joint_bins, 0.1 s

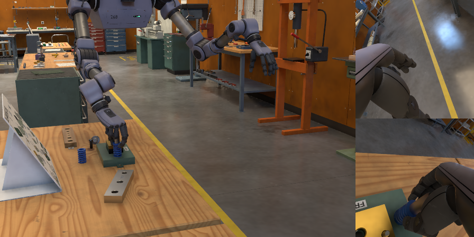R joints 33 7 51 30 -55 -42, 634 -282 81, 0 1 -100, 88 48 0, 25, tips 15 26 124, 22 66 125, 5 66 125, -12 43 56, -28 40 51. L joints 26 26 93 25 -82 1, 593 425 293, 0 0 -100, -100 0 0, 96, tips 15 12 123, 26 -105 124, 5 -106 125, -16 -106 122, -40 -102 103. Torso joints 686. Base. Camera 2120 -827 571, -85 46 -25, 48 88 -1

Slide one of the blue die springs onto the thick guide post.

129 128 126 128 129 127 27 128 128 128 128 128 128 128 128 128 128 128 128 128 128 128 128 128 128 128 128 128 255 128 128 128 128 128 128 128 128 128 128 128 128 128 128 128 128 128 128 128
